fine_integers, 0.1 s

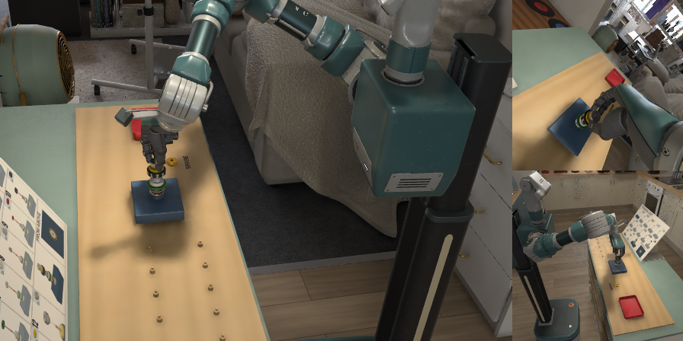R 512 -53 126, 0 0 -100, 33 -94 0, 16, tips 16 31 124, 24 63 126, 6 62 125, -10 43 56, -22 42 51. Base. Camera 504 1054 894, -14 -80 -58, -99 13 7
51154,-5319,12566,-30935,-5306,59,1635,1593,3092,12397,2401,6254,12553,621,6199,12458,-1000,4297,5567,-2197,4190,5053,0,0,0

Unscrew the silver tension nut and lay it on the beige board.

51195,-5453,12631,-28494,-13137,94,153,1601,4408,11999,2271,5430,12324,624,5704,12288,-1033,4240,5585,-2129,4107,5089,5,-9,-1
